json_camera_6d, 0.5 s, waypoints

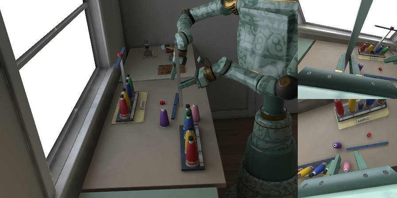R 123 -122 1735, -24 85 47, 10 -46 88, 42. L 148 -62 1501, -86 35 36, 18 -46 87, 13. Base. Camera 936, -11 -89 -45
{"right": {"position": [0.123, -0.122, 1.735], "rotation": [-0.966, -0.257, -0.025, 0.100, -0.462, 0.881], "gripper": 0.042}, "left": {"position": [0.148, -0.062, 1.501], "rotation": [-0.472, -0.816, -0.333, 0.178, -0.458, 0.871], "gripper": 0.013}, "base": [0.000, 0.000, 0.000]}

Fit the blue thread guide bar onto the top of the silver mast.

{"right": {"position": [0.124, -0.122, 1.735], "rotation": [-0.966, -0.257, -0.025, 0.100, -0.461, 0.882], "gripper": 0.043}, "left": {"position": [0.149, -0.063, 1.501], "rotation": [-0.472, -0.813, -0.341, 0.171, -0.465, 0.869], "gripper": 0.007}, "base": [-0.010, 0.002, 0.126]}
